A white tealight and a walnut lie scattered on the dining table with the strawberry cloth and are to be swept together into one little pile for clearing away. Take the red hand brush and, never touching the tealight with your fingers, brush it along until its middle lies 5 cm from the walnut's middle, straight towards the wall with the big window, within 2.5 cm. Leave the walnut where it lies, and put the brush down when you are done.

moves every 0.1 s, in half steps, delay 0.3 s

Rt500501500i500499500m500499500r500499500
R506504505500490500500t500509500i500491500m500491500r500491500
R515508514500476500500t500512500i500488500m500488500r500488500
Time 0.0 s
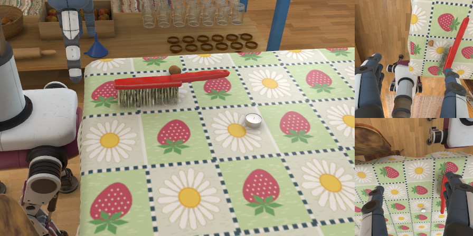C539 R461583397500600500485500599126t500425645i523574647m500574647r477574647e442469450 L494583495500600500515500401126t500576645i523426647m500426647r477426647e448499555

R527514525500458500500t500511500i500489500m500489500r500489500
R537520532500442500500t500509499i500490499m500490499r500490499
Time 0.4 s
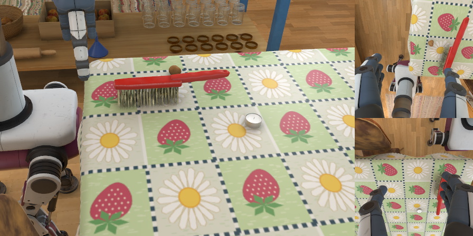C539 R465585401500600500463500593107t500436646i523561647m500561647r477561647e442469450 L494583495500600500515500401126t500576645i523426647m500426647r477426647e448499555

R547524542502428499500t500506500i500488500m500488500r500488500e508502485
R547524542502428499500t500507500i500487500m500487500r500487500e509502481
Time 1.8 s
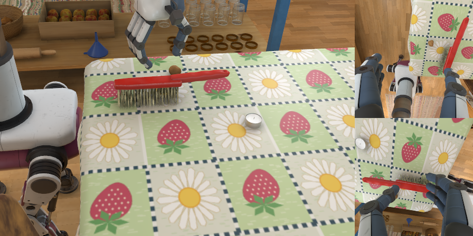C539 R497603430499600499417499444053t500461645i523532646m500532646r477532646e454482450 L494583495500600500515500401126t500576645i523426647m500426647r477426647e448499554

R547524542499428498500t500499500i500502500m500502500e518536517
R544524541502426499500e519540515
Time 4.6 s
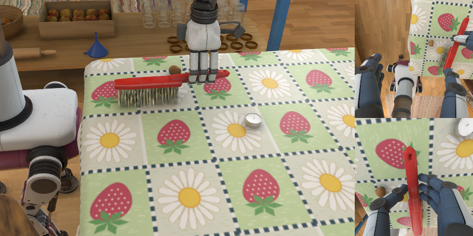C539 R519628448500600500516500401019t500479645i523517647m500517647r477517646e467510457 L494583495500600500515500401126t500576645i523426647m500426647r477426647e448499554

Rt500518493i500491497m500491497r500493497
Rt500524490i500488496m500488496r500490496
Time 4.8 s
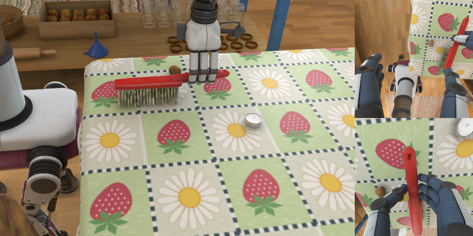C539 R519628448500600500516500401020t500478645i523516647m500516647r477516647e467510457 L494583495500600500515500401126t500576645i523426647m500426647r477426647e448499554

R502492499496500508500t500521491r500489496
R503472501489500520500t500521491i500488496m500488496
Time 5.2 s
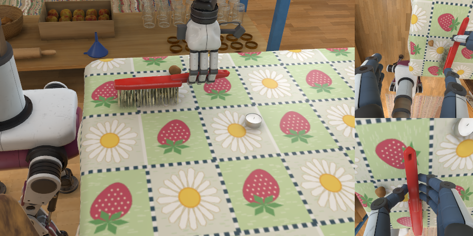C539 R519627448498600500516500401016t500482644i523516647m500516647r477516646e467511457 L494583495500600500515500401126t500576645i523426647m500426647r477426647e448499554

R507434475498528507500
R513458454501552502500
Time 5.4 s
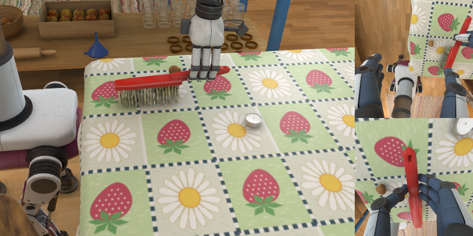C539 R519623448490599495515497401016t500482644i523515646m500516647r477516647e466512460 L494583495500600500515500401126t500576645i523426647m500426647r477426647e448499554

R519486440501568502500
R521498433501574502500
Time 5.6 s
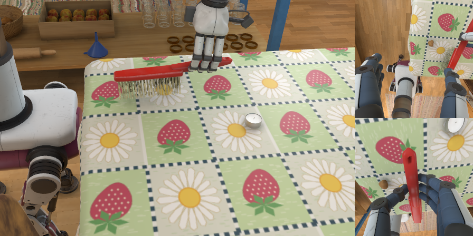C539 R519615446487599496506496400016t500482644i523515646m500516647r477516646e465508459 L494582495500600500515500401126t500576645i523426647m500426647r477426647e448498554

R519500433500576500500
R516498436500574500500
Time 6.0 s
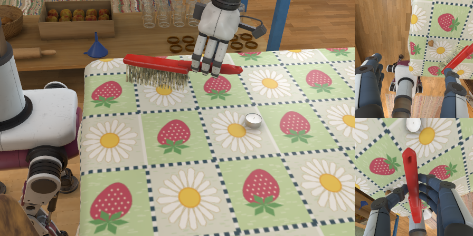C539 R523614433487599503456497410016t500482644i523515646m500516647r477516646e468510451 L494583495500600500515500401126t500576645i523426647m500426647r477426647e448499554

R520500435501576502500e511514448
R518498436501576502500
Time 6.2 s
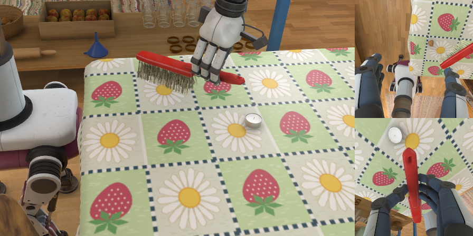C539 R525613426488599506433497425016t500482644i523515646m500516647r477516646e470512446 L494583495500600500515500401126t500576645i523426647m500426647r477426647e448498554

R520496435500574500500
R518500436500574500500
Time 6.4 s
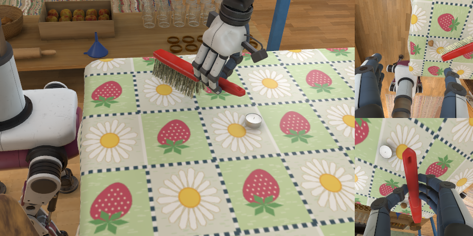C539 R527614420490599510416497447016t500482644i523515646m500516647r477516646e471514441 L494583495500600500515500401126t500576645i523426647m500426647r477426647e448499555

R520500437500574500500
R520498437500576500500
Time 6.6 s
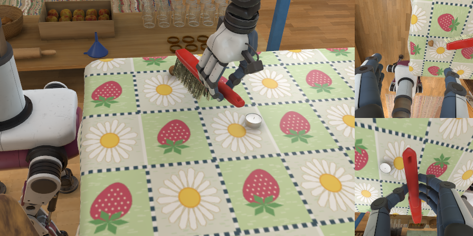C539 R529613413493599512404497471016t500482644i523515646m500516647r477516646e472516437 L494582495500600500515500401126t500576645i523426647m500426647r477426647e448499555

R518498436502576499500
R518498438502574499500
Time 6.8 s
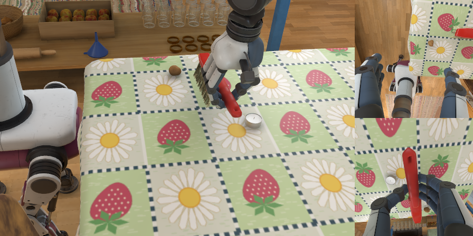C539 R531614406496599513400496498016t500482644i523515646m500516647r477516646e472518433 L494583495500600500515500401126t500576645i523426647m500426647r477426647e448499555

R517506440502568499500
R518516448500562500500
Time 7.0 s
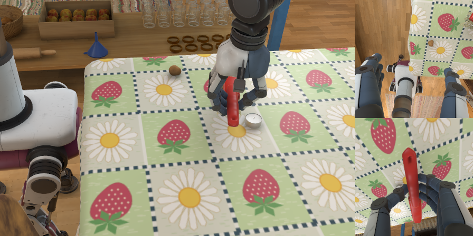C539 R533613399500599513403497526016t500482644i523515646m500516647r477516646e473520429 L494583495500600500515500401126t500576645i523426647m500426647r477426647e448499555

R512528465499544498500
R505534484501520497500
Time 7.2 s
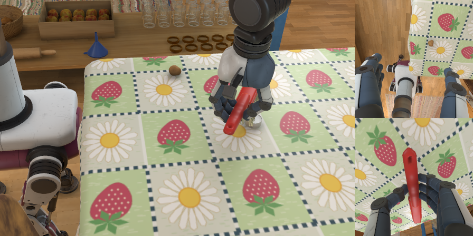C539 R535614393503599513413496549016t500482644i523515646m500516647r477516646e473523425 L494583495500600500515500401126t500576645i523426647m500426647r477426647e448499555

R501528496
hold
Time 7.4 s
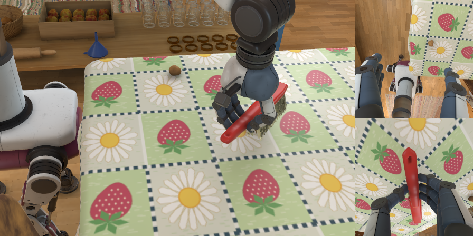C539 R537617389505599512423496564016t500482644i523515646m500516647r477516646e473527422 L494583495500600500515500401126t500576645i523426647m500426647r477426647e448499555

hold
hold
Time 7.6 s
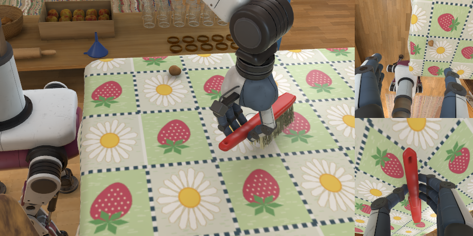C539 R537620388506599512425496566016t500482644i523515646m500516647r477516646e473530421 L494583495500600500515500401126t500576645i523426647m500426647r477426647e448499555

R501498502501500497500
hold
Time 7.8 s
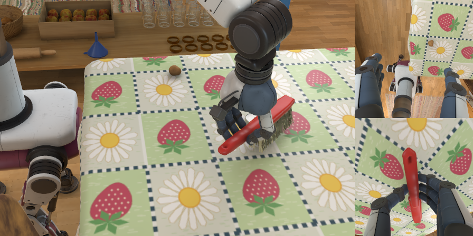C539 R537621388506599512424496565016t500482644i523515646m500516647r477516646e473530421 L494583495500600500515500401126t500576645i523426647m500426647r477426647e448499555

hold
R499514498505502496500
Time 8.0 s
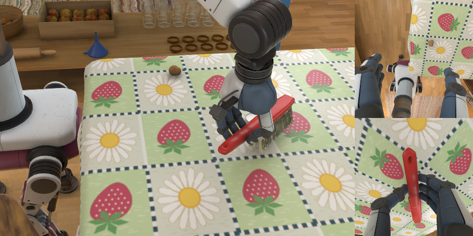C539 R537621388506599512424497565016t500482644i523515646m500516647r477516646e473529421 L494583495500600500515500401126t500576645i523426647m500426647r477426647e448499555

R499528498510502493500
R493528504
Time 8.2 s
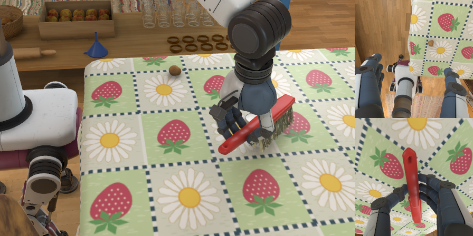C539 R537621388507599512424497565016t500482644i523515646m500516647r477516646e473529421 L494583495500600500515500401126t500576645i523426647m500426647r477426647e448499555

R485518513
R477508520501500497500e502474518
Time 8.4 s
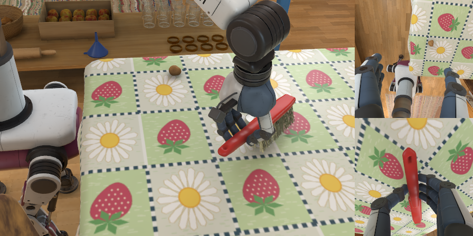C539 R537624388509598515425496566016t500482644i523515646m500516647r477516646e473531420 L494583495500600500515500401126t500576645i523426647m500426647r477426647e448499555

R474502523e500466521
R470498526e499462525
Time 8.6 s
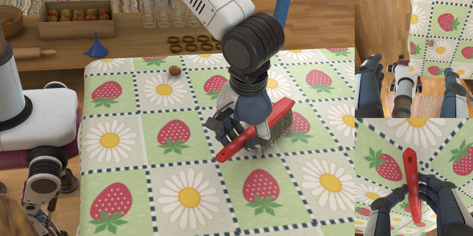C539 R535626389509598516425496566016t500482644i523515646m500516647r477516646e473531421 L494583495500600500515500401126t500576645i523426647m500426647r477426647e448499555

R463498530e499460530
R456498539e496454535
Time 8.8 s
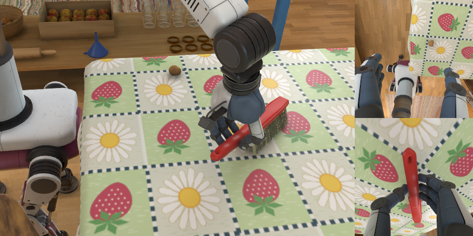C539 R533627392510598516425497566016t500482644i523515646m500516647r477516646e473527423 L494583495500600500515500401126t500576645i523426647m500426647r477426647e448499555

R447498546e493450538
R440498550e491450538
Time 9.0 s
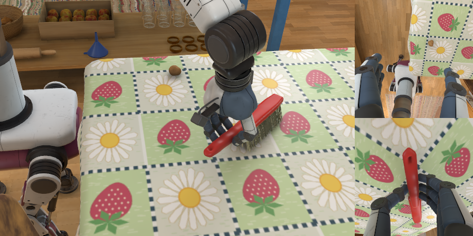C539 R529627395510598516425497566016t500482644i523515646m500516647r477516646e473523426 L494583495500600500515500401126t500576645i523426647m500426647r477426647e448499554

R437498553e490452535
R437498553e487452531
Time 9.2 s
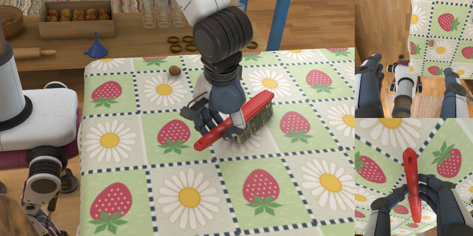C539 R524627399510598516425497566016t500482644i523515646m500516647r477516646e472518431 L494583495500600500515500401126t500576645i523426647m500426647r477426647e448499555

R438498555e486454528
R438498555e484456524
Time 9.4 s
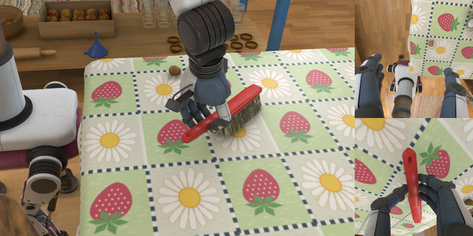C539 R517627405510598516425497566016t500482644i523515646m500516647r477516646e471513435 L494583495500600500515500401126t500576645i523426647m500426647r477426647e448499555

R436500556e483458520
R439496553t500520492i500490497m500487495r500487495
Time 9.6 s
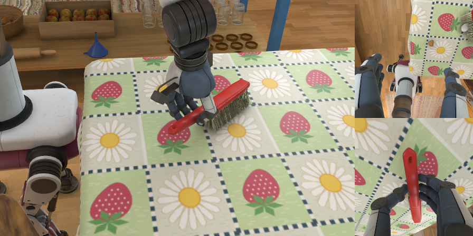C539 R511627411511598516425497566016t500482644i523515646m500516647r477516646e470508438 L494583495500600500515500401126t500576645i523426647m500426647r477426647e448499555

R436498551
R445498546
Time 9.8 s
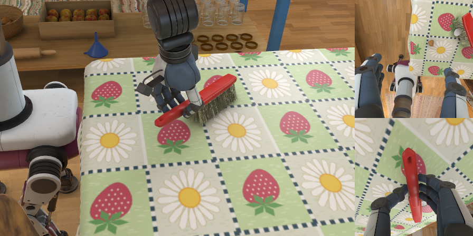C539 R504627417510598516425497566016t500482644i523515646m500516647r477516646e468503441 L494582495500600500515500401126t500576645i523426647m500426647r477426647e448499555

R454498540
R467498529
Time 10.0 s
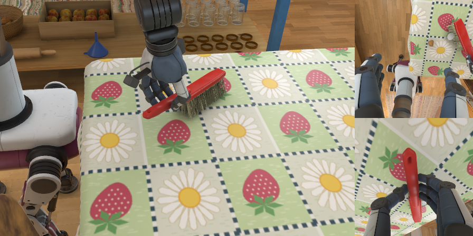C539 R497627422510598516425497566016t500481645i523515646m500515647r477516646e466500442 L494583495500600500515500401126t500576645i523426647m500426647r477426647e448499554

R477500520
R488500510
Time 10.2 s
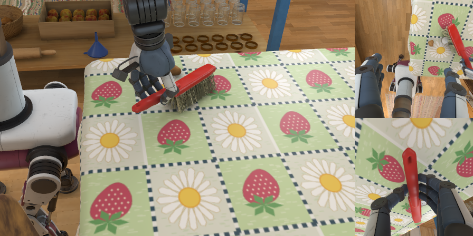C539 R491626427510598516425497566016t500481645i523515646m500515647r477516646e465497443 L494583495500600500515500401126t500576645i523426647m500426647r477426647e448499554

R497498503
hold
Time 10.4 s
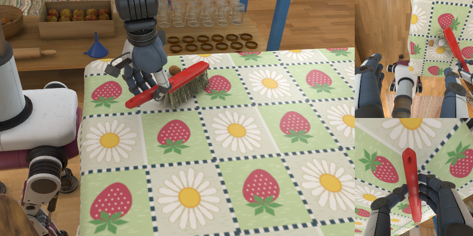C539 R490627429510598516425497566016t500481645i523515646m500515647r477516646e464496444 L494583495500600500515500401126t500576645i523426647m500426647r477426647e448499554

hold
hold
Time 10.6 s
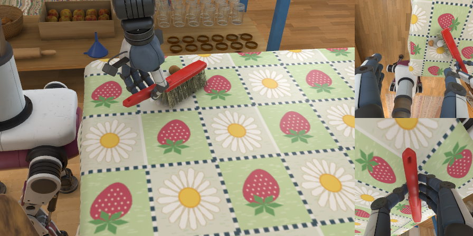C539 R489627429510598516425497566016t500481645i523515646m500515647r477516646e464496444 L494583495500600500515500401126t500576645i523426647m500426647r477426647e448499554

R512494490
R525488480503500497500
R538486467
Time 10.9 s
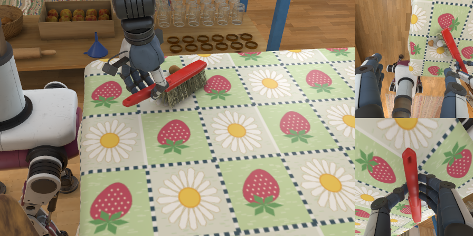C539 R489627429510598516425497566016t500481645i523515646m500515647r477516646e464496444 L494583495500600500515500401126t500576645i523426647m500426647r477426647e448499554

R546490459
R551496457
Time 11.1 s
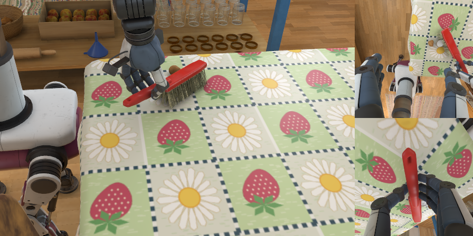C539 R491626428510598516425497566016t500481645i523515646m500515647r477516646e465496443 L494583495500600500515500401126t500576645i523426647m500426647r477426647e448499554

R548502460
R533510473495502504500
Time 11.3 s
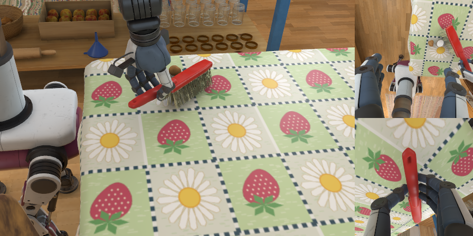C539 R495625424511598517425497566016t500481645i523515646m500515647r477516646e465498442 L494583495500600500515500401126t500576645i523426647m500426647r477426647e448499554

R517518488492502507500
R506514500493500504500
